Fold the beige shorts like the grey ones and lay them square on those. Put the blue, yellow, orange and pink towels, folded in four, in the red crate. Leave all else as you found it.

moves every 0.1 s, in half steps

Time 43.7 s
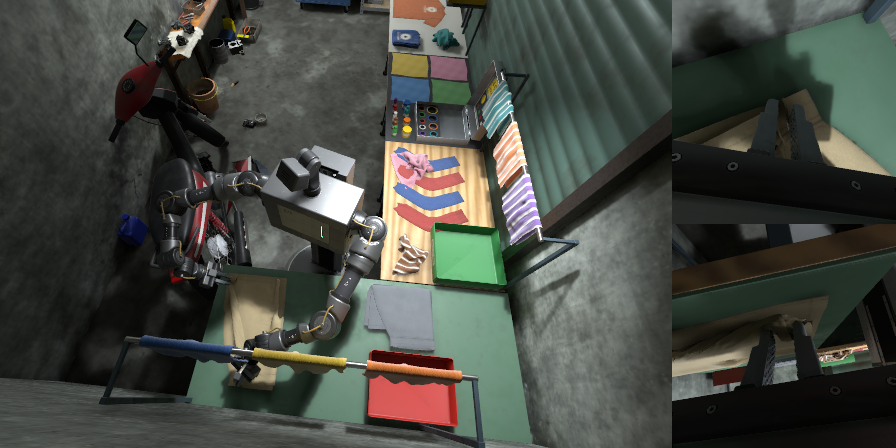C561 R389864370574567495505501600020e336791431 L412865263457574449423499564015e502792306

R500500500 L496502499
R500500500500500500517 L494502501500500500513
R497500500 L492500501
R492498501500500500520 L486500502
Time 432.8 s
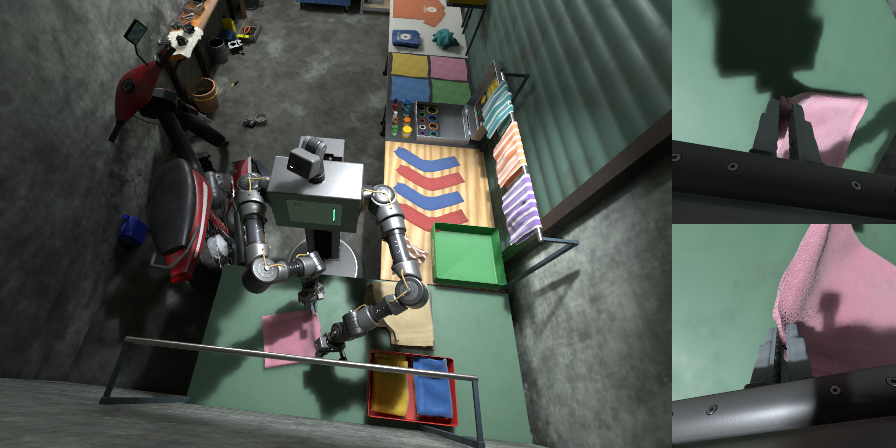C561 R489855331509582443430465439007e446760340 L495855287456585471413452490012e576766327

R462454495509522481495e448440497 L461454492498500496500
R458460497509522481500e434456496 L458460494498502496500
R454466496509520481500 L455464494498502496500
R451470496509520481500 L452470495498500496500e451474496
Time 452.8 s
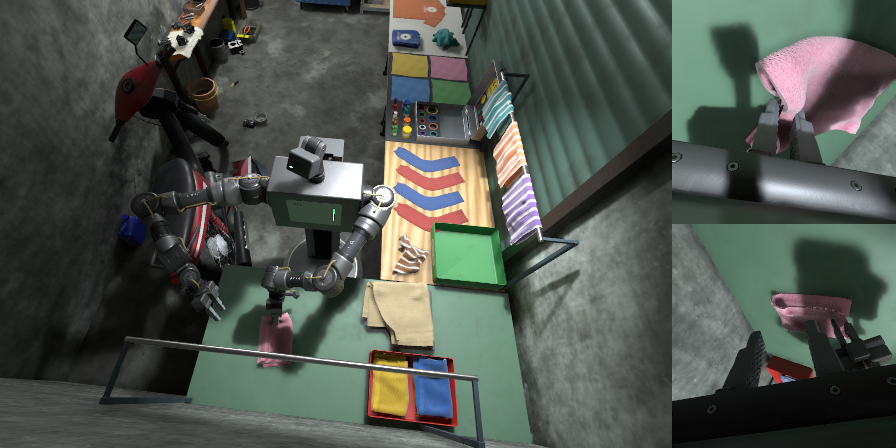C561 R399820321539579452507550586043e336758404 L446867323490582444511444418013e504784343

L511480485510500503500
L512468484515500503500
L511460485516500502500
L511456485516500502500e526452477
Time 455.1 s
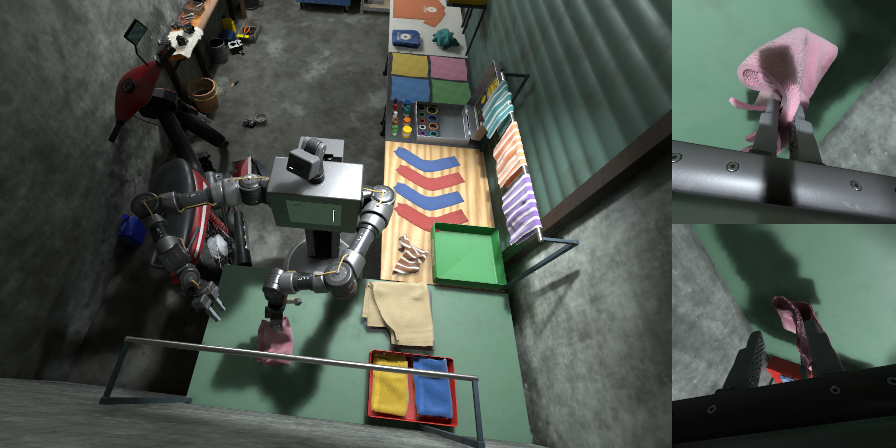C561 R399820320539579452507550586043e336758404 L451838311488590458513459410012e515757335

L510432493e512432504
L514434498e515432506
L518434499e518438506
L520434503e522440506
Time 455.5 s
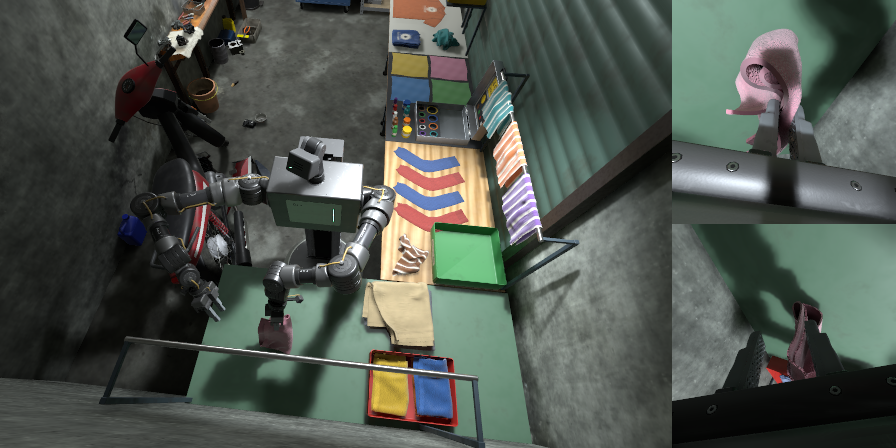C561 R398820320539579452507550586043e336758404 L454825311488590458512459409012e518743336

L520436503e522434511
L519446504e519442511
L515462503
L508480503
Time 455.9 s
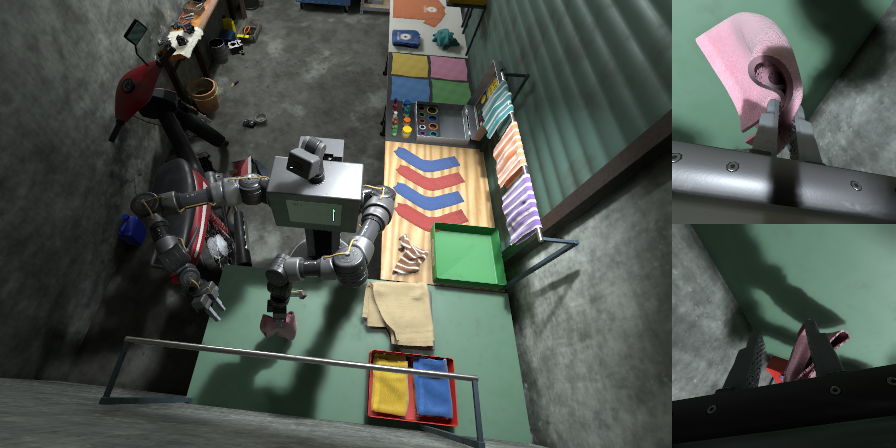C561 R399820320539579452507550586043e336758404 L457816311488590458512459409012e522732338

hold
hold
hold
hold
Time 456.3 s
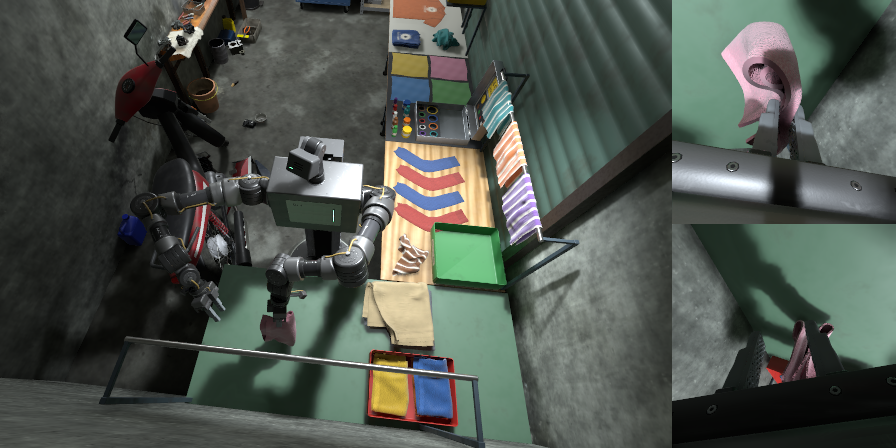C561 R399820320539579452507550586043e336758404 L457815311489590458512459409012e522732338

hold
hold
hold
hold
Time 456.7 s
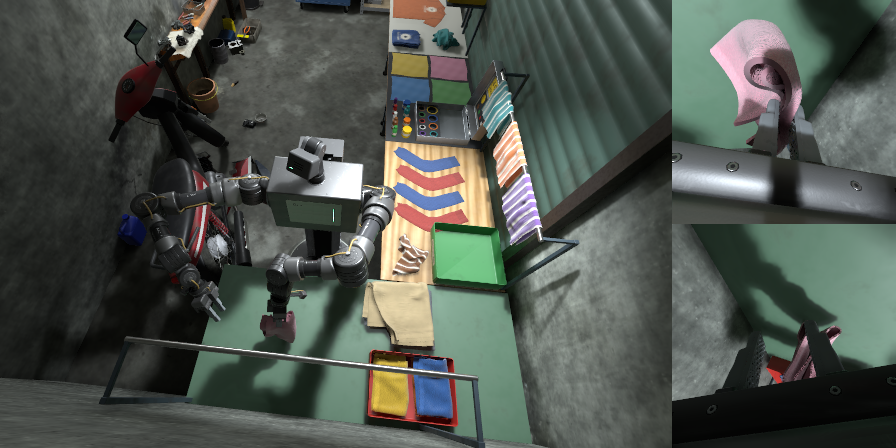C561 R399820320539579452507550586043e336758404 L457815311489590458512459409012e522732338

hold
hold
hold
hold
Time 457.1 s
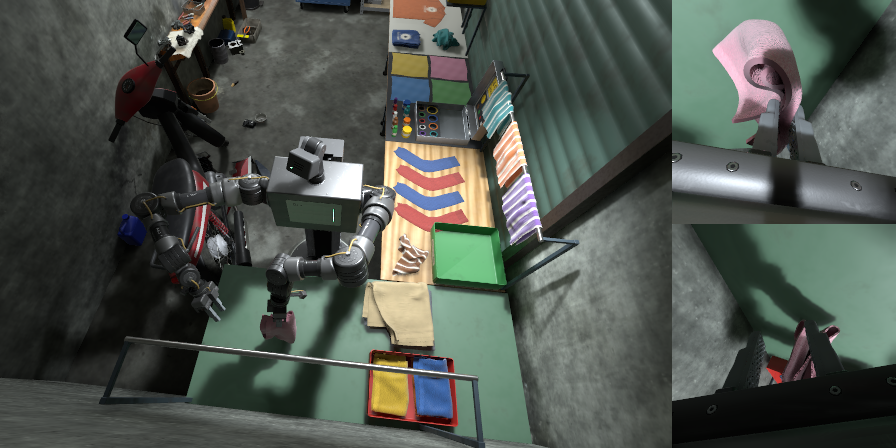C561 R399820320539579452507550586043e336758404 L457815311489590458512459409012e522732338

hold
hold
hold
hold
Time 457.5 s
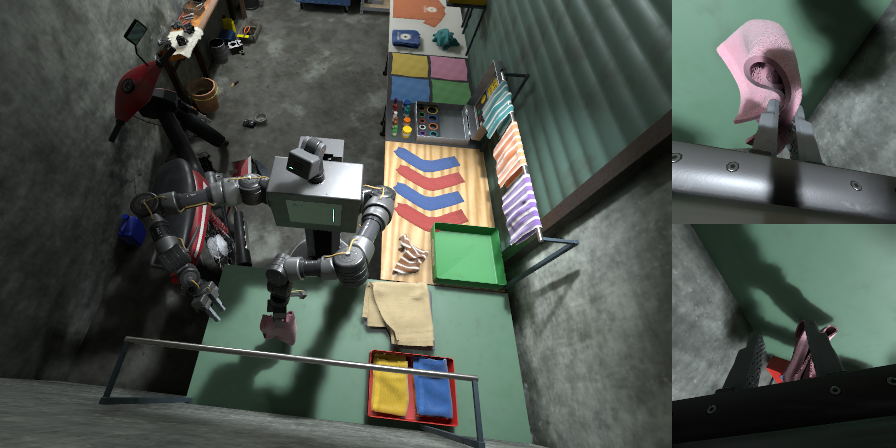C561 R399820320539579452507550586043e336758404 L457815311489590458512459409012e522732338

hold
hold
hold
hold
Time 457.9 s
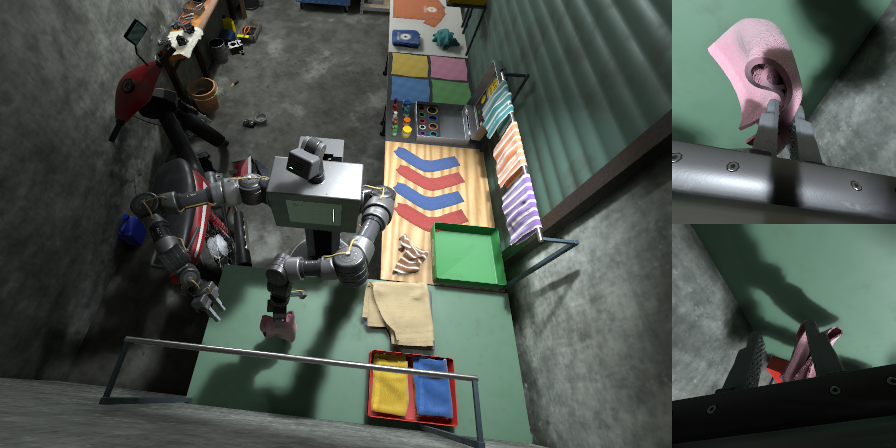C561 R399820320539579452507550586043e336758404 L457815311489590458512459409012e522732338

hold
hold
hold
hold
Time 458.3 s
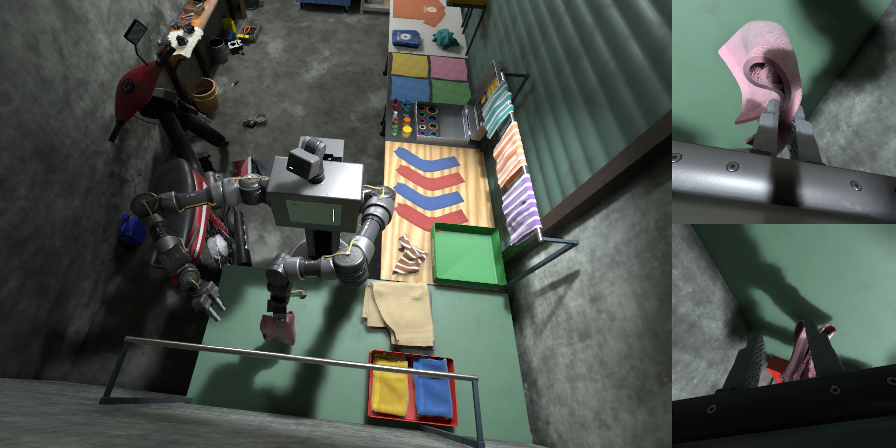C561 R399820320539579452507550586043e336758404 L457815311489590458512459409012e522732338

hold
hold
hold
hold
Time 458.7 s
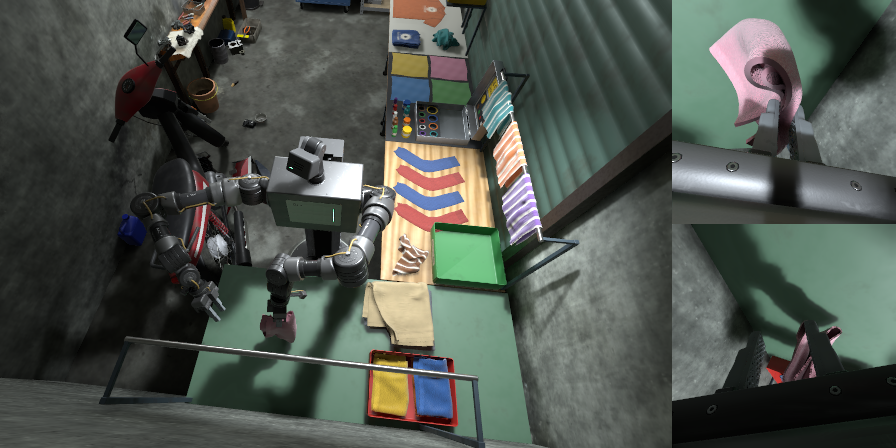C561 R399820320539579452507550586043e336758404 L457815311489590458512459409012e522732338

hold
hold
hold
hold
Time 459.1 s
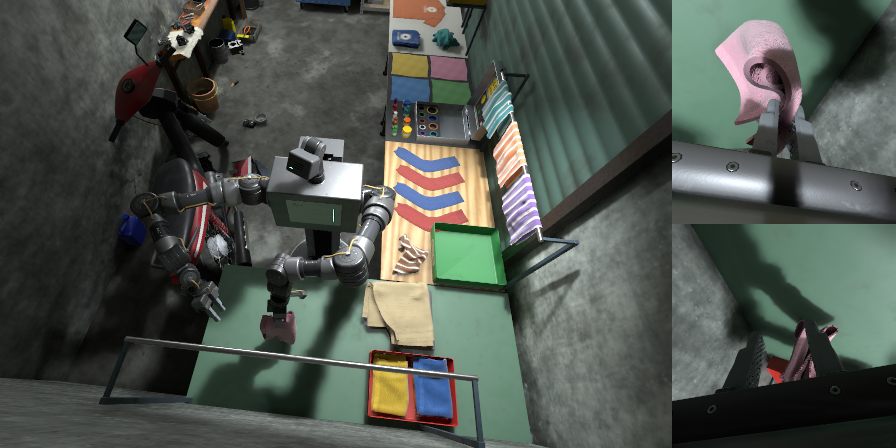C561 R399820320539579452507550586043e336758404 L457815311489590458512459409012e522732338

hold
hold
hold
hold
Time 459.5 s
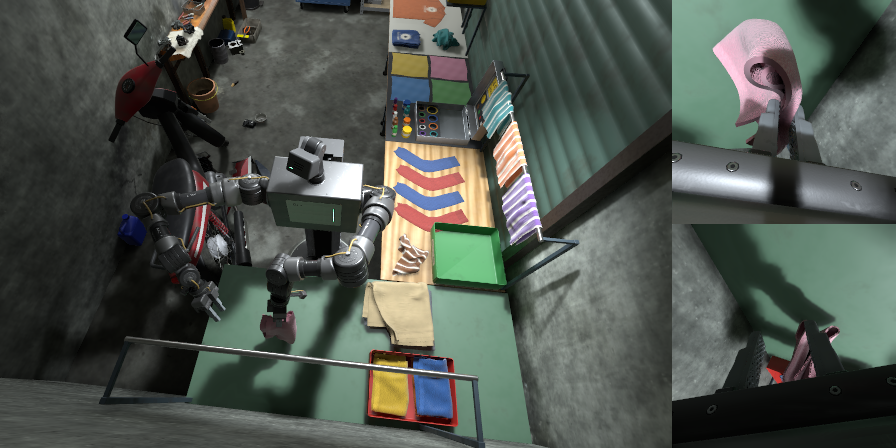C561 R399820320539579452507550586043e336758404 L457815311489590458512459409012e522732338

hold
hold
hold
hold
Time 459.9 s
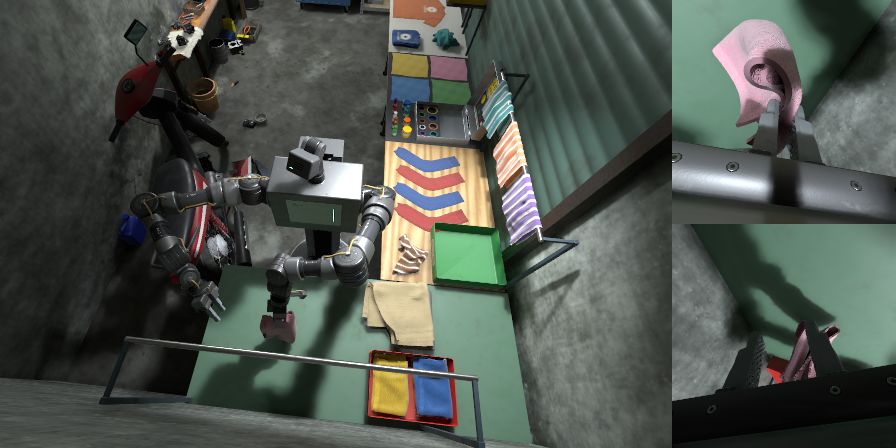C561 R399820320539579452507550586043e336758404 L457815311489590458512459409012e522732338

hold
hold
hold
hold
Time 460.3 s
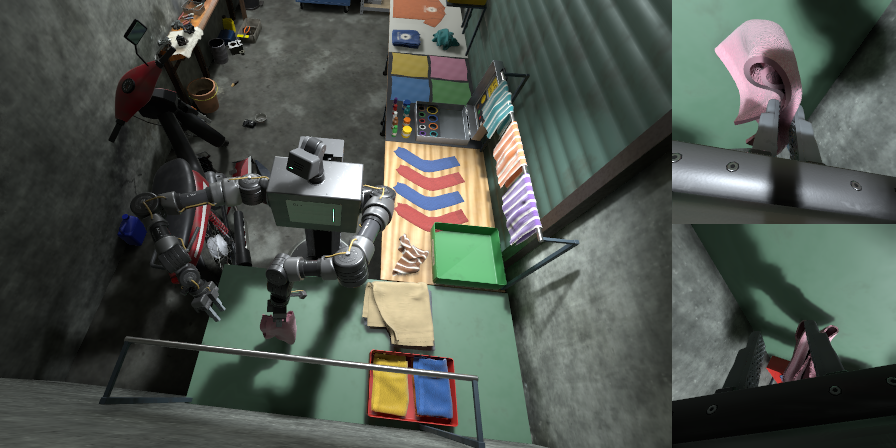C561 R399820320539579452507550586043e336758404 L457815311489590458512459409012e522732338

hold
hold
hold
hold
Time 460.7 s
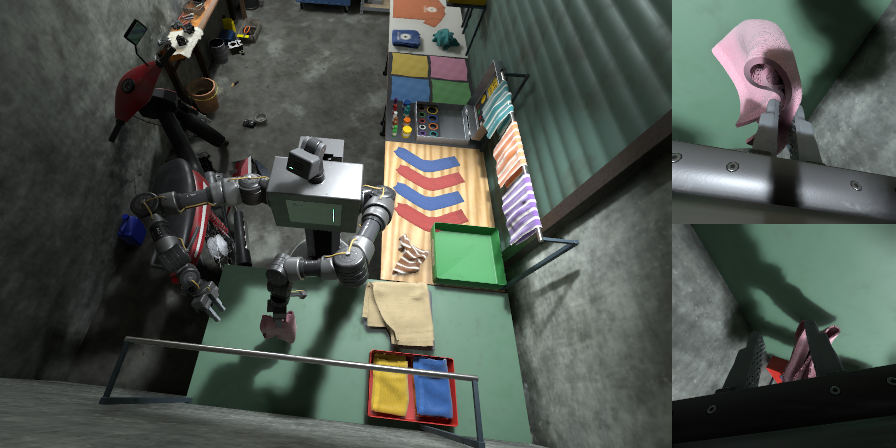C561 R399820320539579452507550586043e336758404 L457815311489590458512459409012e522732338

hold
hold
hold
hold
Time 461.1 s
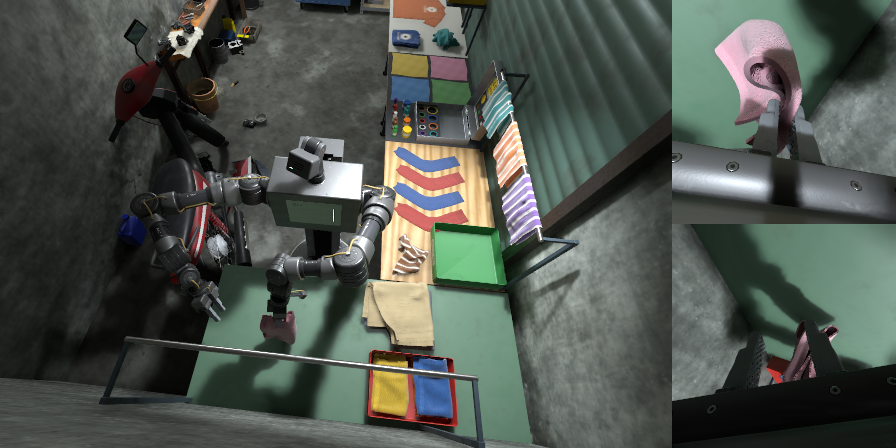C561 R399820320539579452507550586043e336758404 L457815311489590458512459409012e522732338

hold
hold
hold
hold
hold
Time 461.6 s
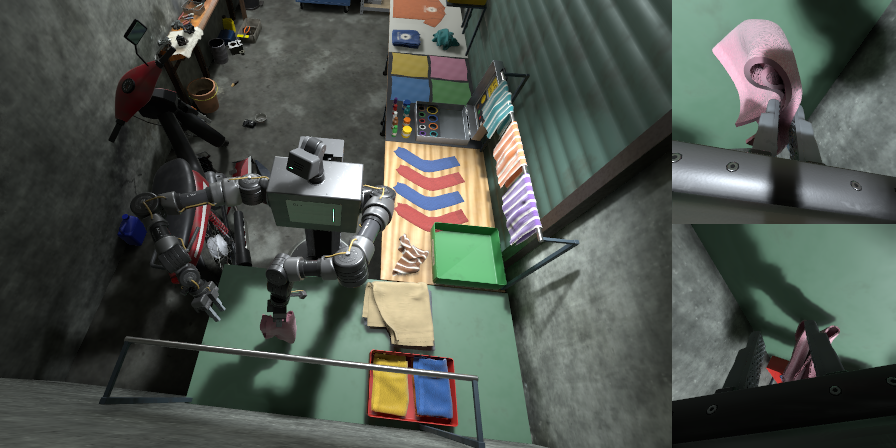C561 R399820320539579452507550586043e336758404 L457815311489590458512459409012e522732338

hold
hold
hold
hold
hold
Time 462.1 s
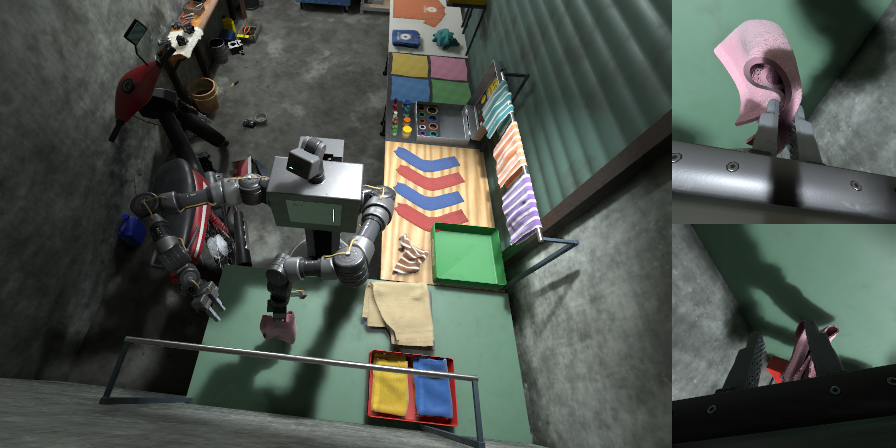C561 R399820320539579452507550586043e336758404 L457815311489590458512459409012e522732338

hold
hold
hold
hold
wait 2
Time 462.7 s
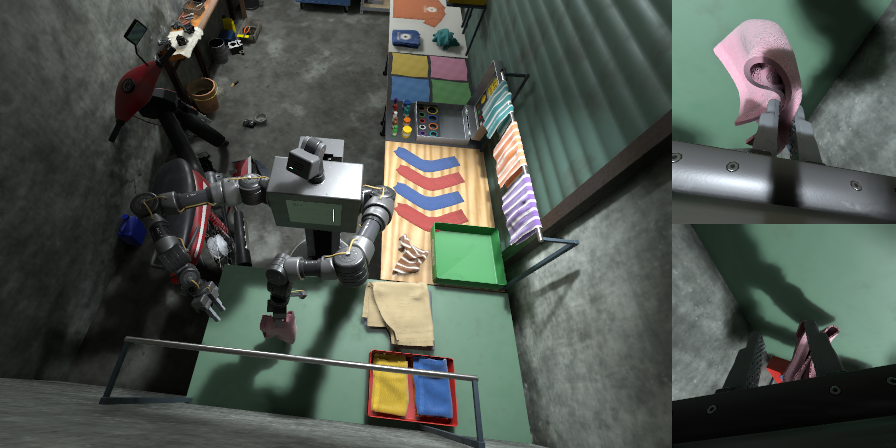C561 R399820320539579452507550586043e336758404 L457815311489590458512459409012e522732338

L517490497
L532478494
L551464488497498500500e546452504
L566454484497496500500e556442508
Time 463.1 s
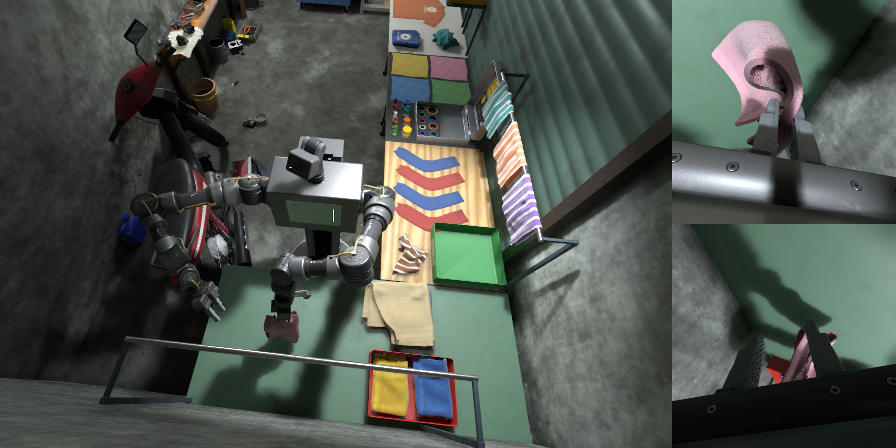C561 R398820320539579452507550586043e336758404 L461812310488590458512459410012e528728338

L576450481498496499500e566450504
L575454478498496499500e572466500
L575460475498496499500e572472500
L573464474498496499500e570476502
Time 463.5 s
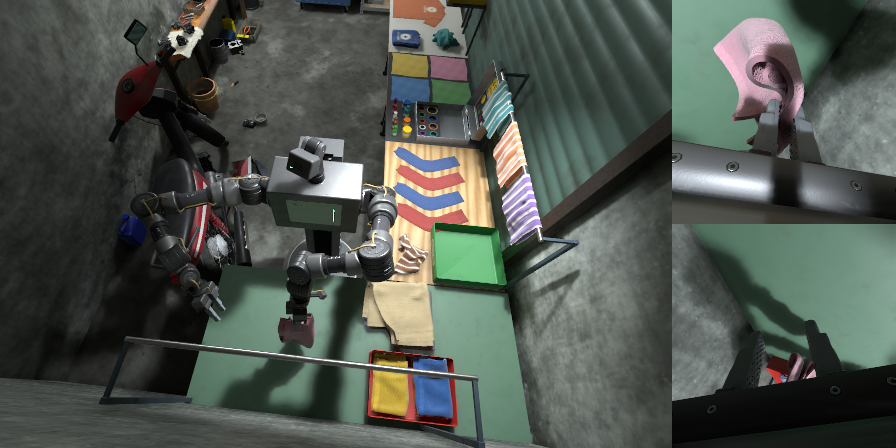C561 R399820320539579452507550586043e336758404 L476802306490589456515457411012e542719338

L573464474498496499500e569478503
L573470474497496500500e565472513
L574474473496496499500e560466519
L574478473e563476516
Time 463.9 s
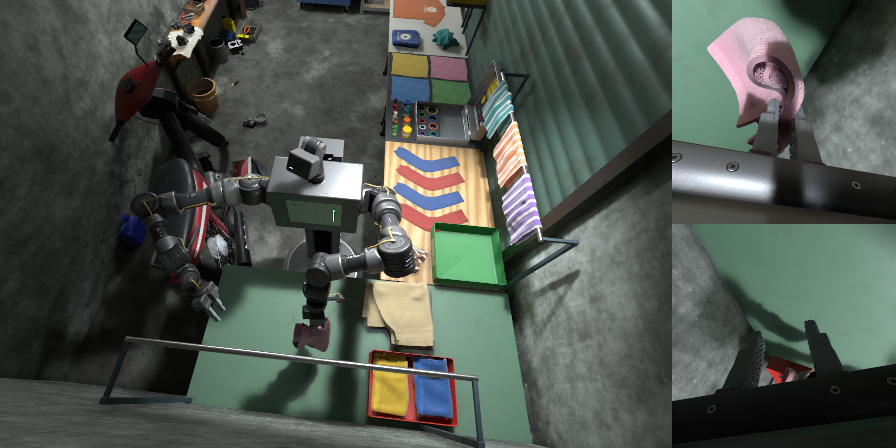C561 R399820320539579452507550586043e336758404 L492796301491588454517456412012e556713341

L574482470498494499500e563490509
L576486467498492499500e562498506
L579490463496492499500e560502506
L578490460496492499500e560504506
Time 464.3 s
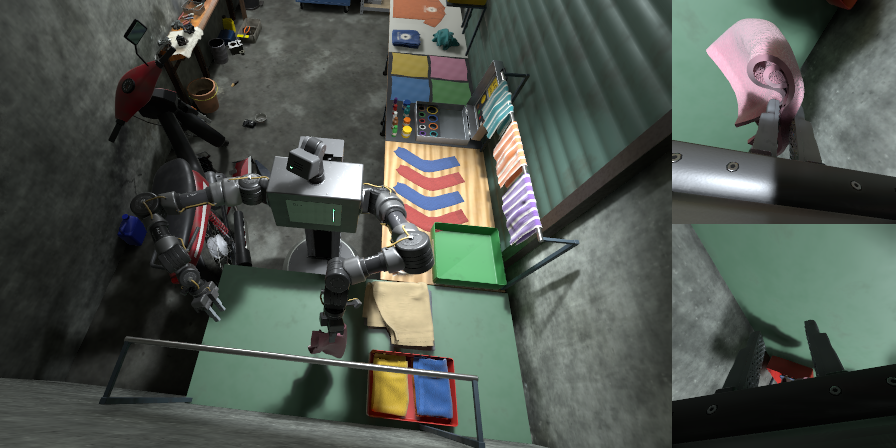C561 R399820320539579452507550586043e336758404 L509792293494587452521454414012e569712342

L578490460497492498500e556506508
L578490458497492498500e553508509
L576494457496492499500e551510508
L576494457496490499500e552518503
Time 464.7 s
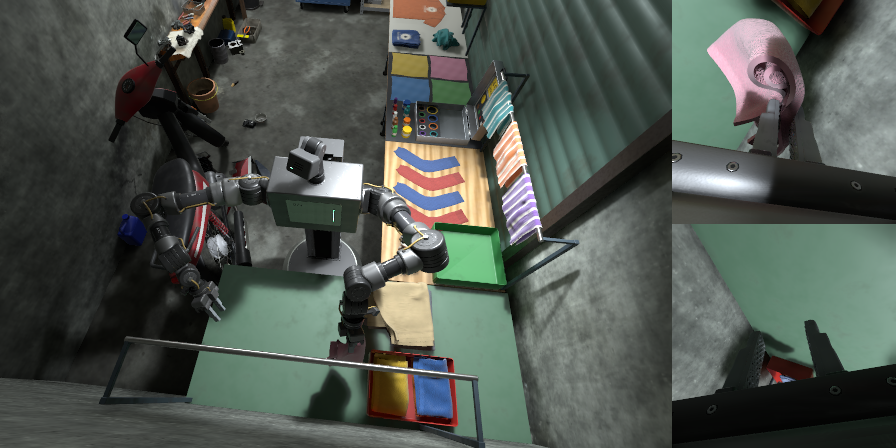C561 R399820320539579452507550586043e336758404 L525790285497586449525452416012e580714344

L572496459498492499500
L571496460498492499500
L570498462496490499500
L569500463496488499500
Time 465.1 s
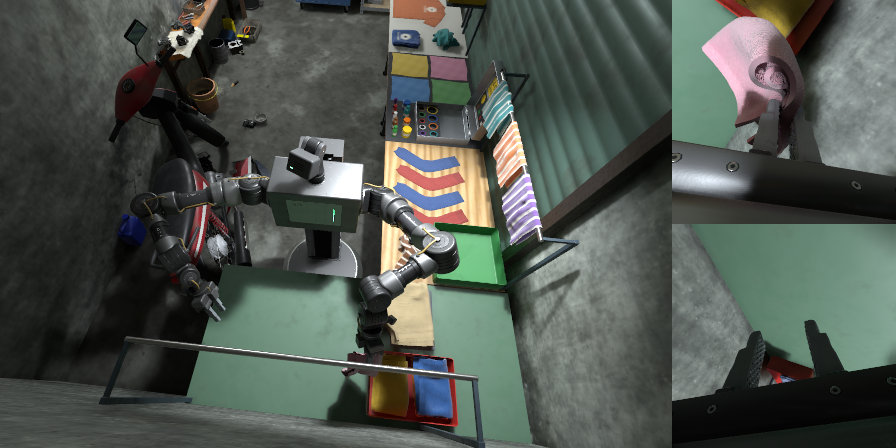C561 R399820320539579452507550586043e336758404 L540790276501585448530450419012e589718345

L570502462497488498500
L573504461497490498500
L570506462497490498500e524512505
L566506464496488499500e519510504
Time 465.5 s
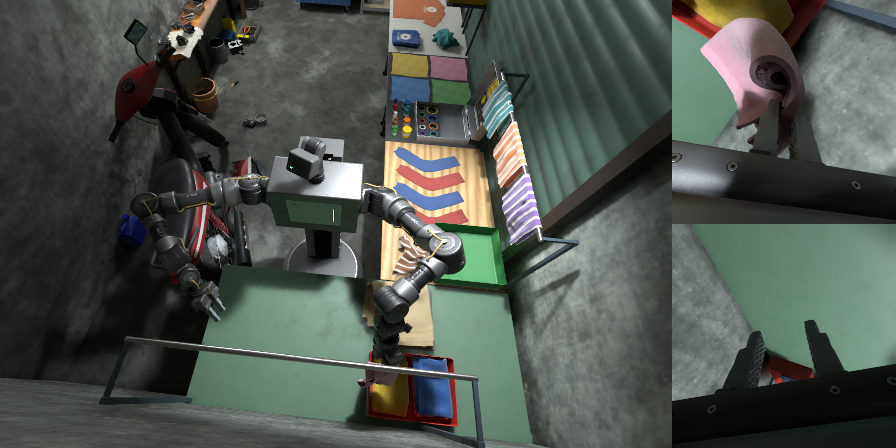C561 R399820320539579452507550586043e336758404 L555791268506584447535448422012e595721345

L559506466496488499500e513510502
L552510469497488498500
L538510471497490498500
L529512474497490498500
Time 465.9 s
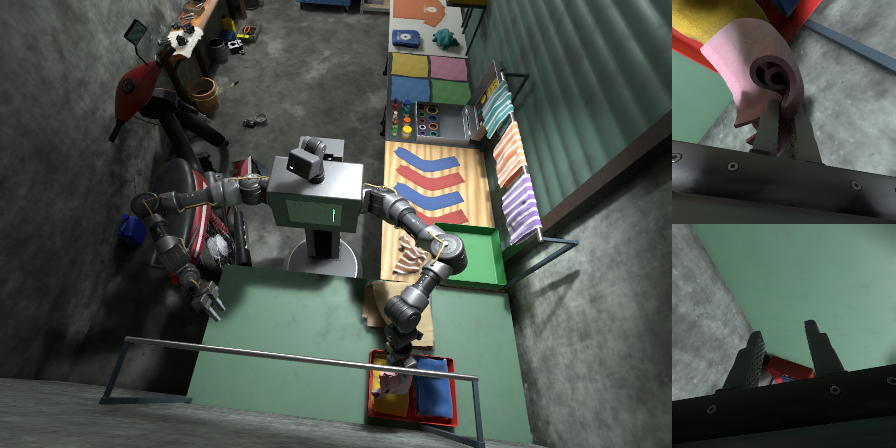C561 R399820320539579452507550586043e336758404 L566793262511583446541446426012e597724345

L518516479496490499500
L511522481496492499500
L507528480497494498500
L507536480497494498500
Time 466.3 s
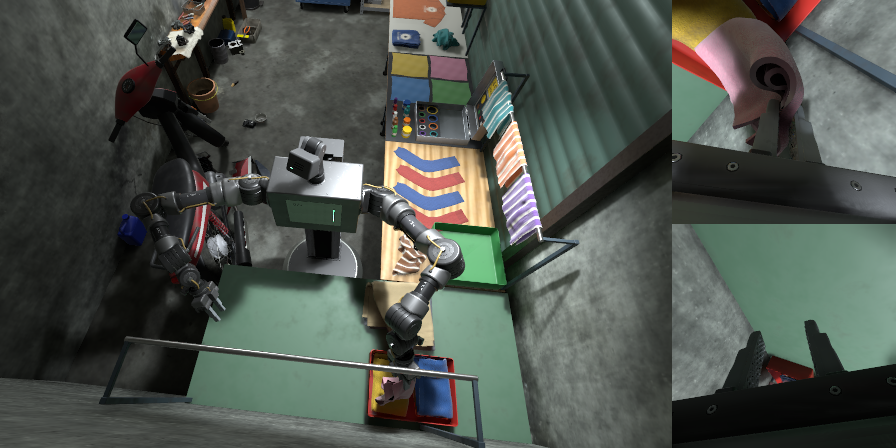C561 R399820320539579452507550586043e336758404 L569796258515582444544444430012e595727342

L506542485495492496500e497538480
L505544486495492496500
L504536491
L500528493497498500500
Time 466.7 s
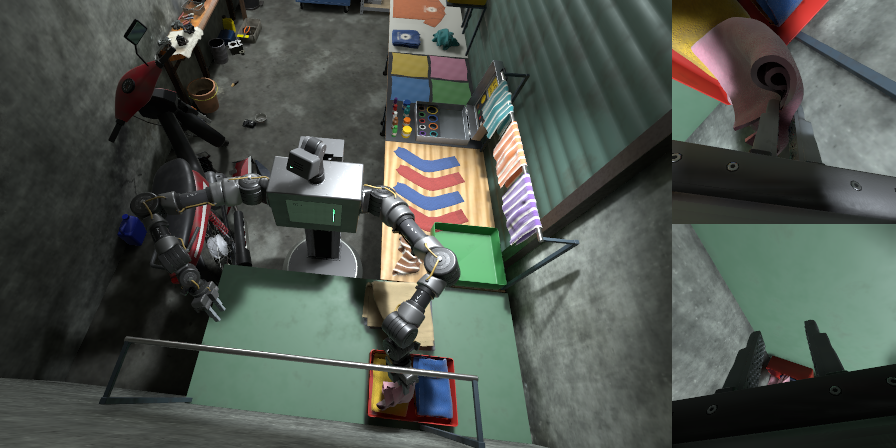C561 R399820320539579452507550586043e336758404 L570806254519580443547442433012e594734339

L500514497497498500500
hold
hold
hold
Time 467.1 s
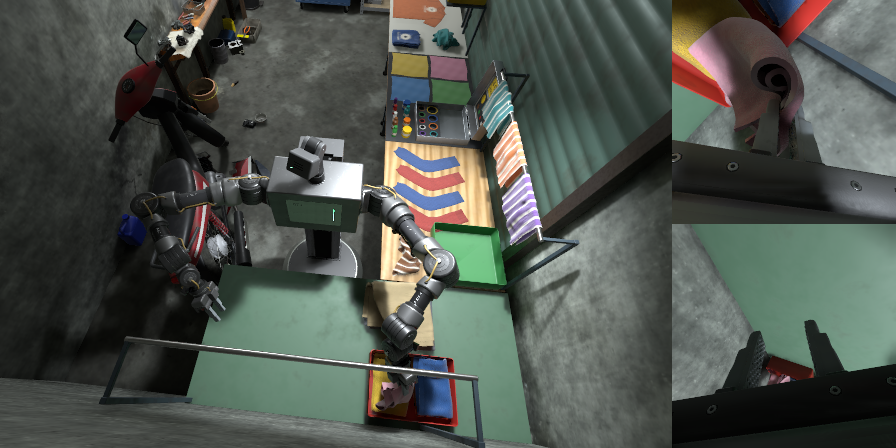C561 R399820320539579452507550586043e336758404 L570808254520580443547441434012e594736338

hold
hold
hold
hold
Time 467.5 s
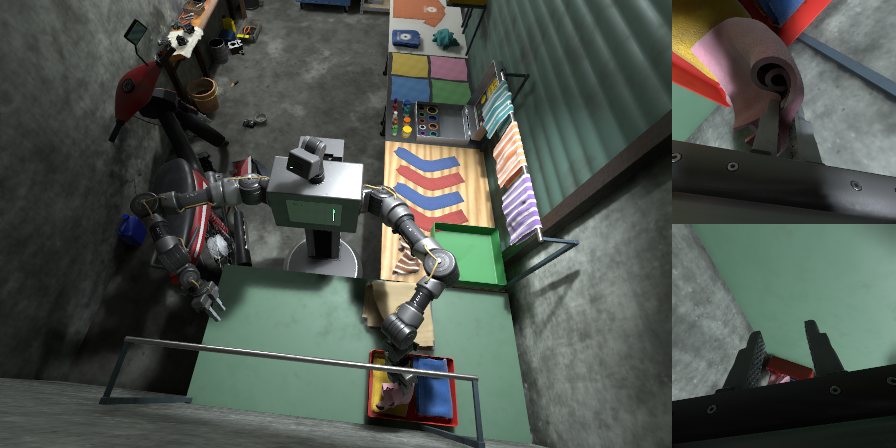C561 R399820320539579452507550586043e336758404 L570808254520580443547441434012e594736338

hold
hold
hold
hold
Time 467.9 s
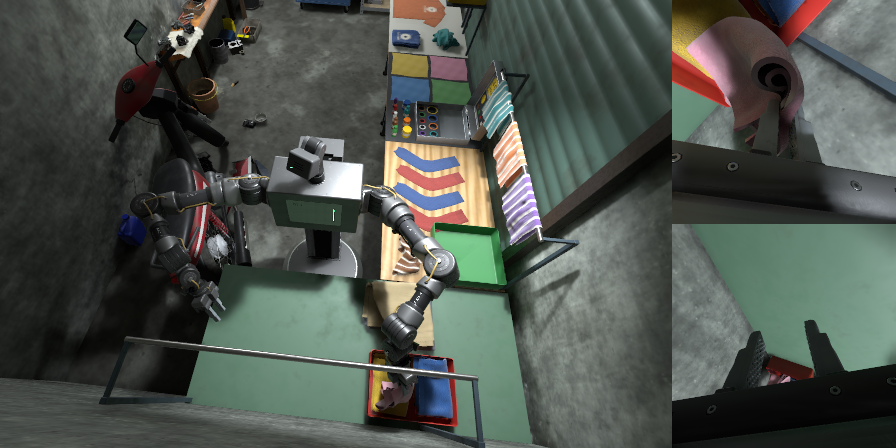C561 R399820320539579452507550586043e336758404 L570808254520580443547441434012e594735338

hold
hold
hold
hold
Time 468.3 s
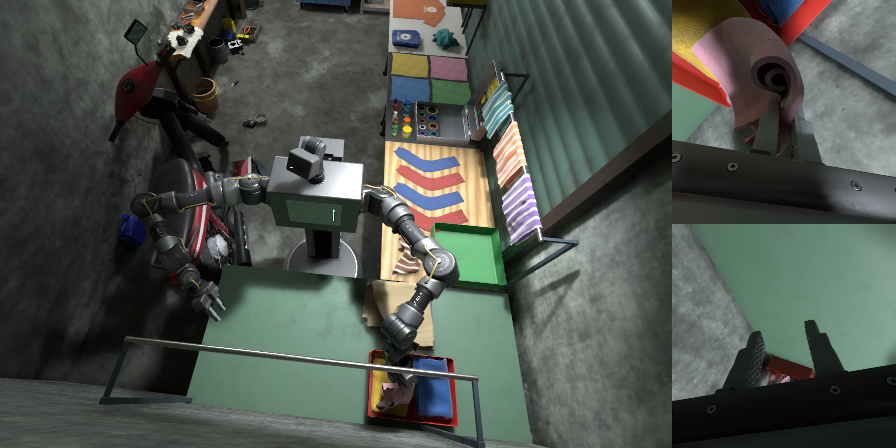C561 R399820320539579452507550586043e336758404 L570808254520580443547441434012e594735338

hold
hold
hold
hold
L501502496500498500500
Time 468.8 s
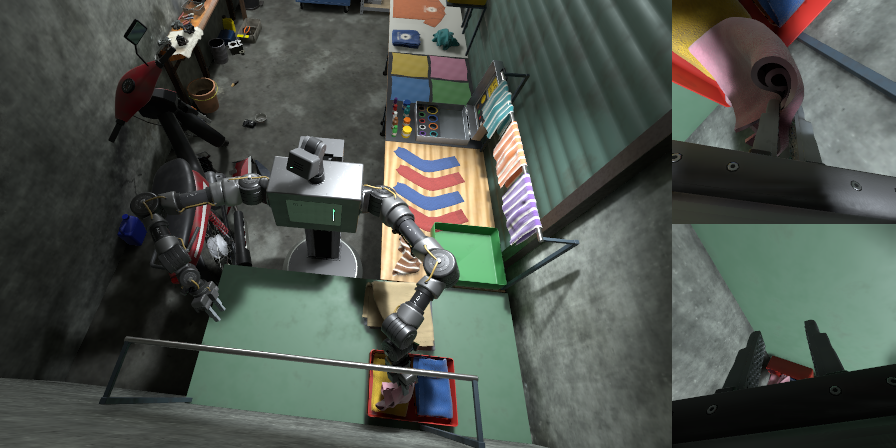C561 R399820320539579452507550586043e336758404 L570808254520580443547441434012e594735338

L501504491497496500500
L502508484496494499500
L503510480494494501500
L502512477494494501500
